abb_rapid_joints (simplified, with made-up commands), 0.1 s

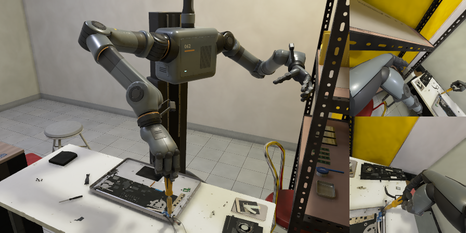R joints 65 102 -89 103 68 -27 45, 585 -514 169, 6 -1 -100, 98 -16 6, 7, tips 16 29 123, 25 60 125, 6 45 63, -14 43 56. L joints 14 55 -11 128 76 -47 71, 546 104 295, -5 -92 -38, -99 0 12, 96, tips 17 13 122, 29 -106 124, 6 -107 125, -18 -107 121. Torso joints 607. Camera 1070 -865 582, -73 57 -38, 61 79 1
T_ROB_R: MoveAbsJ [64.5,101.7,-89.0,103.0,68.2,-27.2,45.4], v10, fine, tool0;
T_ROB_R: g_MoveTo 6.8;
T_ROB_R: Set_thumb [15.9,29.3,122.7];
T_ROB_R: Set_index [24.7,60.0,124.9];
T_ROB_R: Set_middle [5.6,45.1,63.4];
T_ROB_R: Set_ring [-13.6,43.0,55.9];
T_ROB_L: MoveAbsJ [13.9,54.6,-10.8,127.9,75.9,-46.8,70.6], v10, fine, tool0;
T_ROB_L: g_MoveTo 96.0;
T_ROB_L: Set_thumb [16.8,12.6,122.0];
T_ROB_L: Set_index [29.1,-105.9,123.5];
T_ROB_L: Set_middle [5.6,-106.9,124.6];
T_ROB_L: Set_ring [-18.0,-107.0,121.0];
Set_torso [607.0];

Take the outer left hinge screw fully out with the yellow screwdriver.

T_ROB_R: MoveAbsJ [66.2,100.4,-88.1,97.7,94.4,-25.0,10.7], v300, fine, tool0;
T_ROB_R: g_MoveTo 0.0;
T_ROB_R: Set_thumb [21.9,47.3,117.7];
T_ROB_R: Set_index [23.6,42.6,117.9];
T_ROB_R: Set_middle [5.6,45.3,64.1];
T_ROB_R: Set_ring [-13.5,43.1,56.3];
T_ROB_L: MoveAbsJ [14.2,54.5,-11.0,127.8,75.7,-46.8,70.8], v20, fine, tool0;
